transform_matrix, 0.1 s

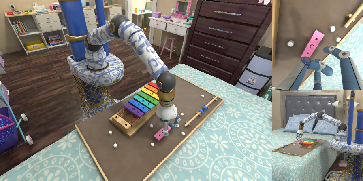R 710 -17 64, 21 1 -98, 98 1 21, 38, tips 0 28 103, 24 14 147, -23 13 147. Base. Camera 872 -377 597, -56 53 -64, 68 73 1
matrix: -0.014 0.978 0.208 0.710 1.000 0.012 0.013 -0.017 0.010 0.208 -0.978 0.064; gripper: 0.038; thumb: 0.000 0.028 0.103; index: 0.024 0.014 0.147; middle: -0.023 0.013 0.147
base: 0.000 0.000 0.000

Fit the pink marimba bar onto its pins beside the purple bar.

matrix: -0.005 0.982 0.189 0.708 1.000 0.003 0.011 -0.017 0.011 0.189 -0.982 0.063; gripper: 0.025; thumb: 0.000 -0.001 0.137; index: 0.020 0.012 0.147; middle: -0.020 0.012 0.147
